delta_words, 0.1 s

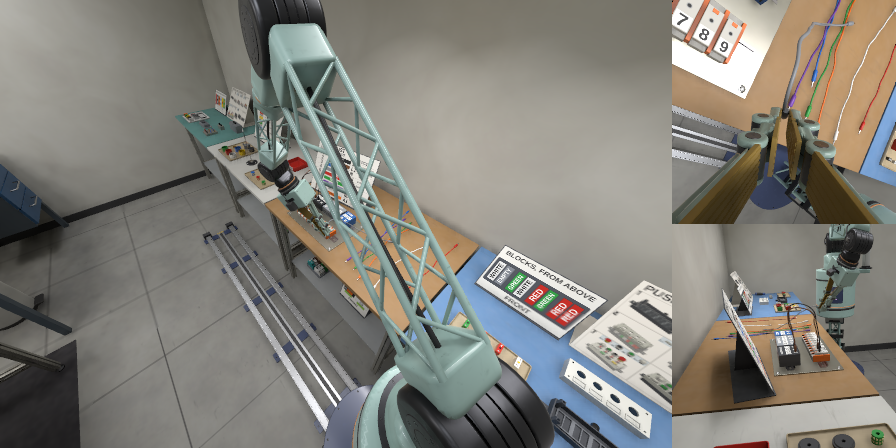R -51 703 687, 52 84 -15, 74 -53 -41, 8. Base. Head -20 44. Camera 861, 0 70 72, 100 0 0

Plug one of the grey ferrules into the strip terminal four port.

R left 29 down 5 away 64 tipaway 15 cw 3 tipleft 2 close 8 B500500500
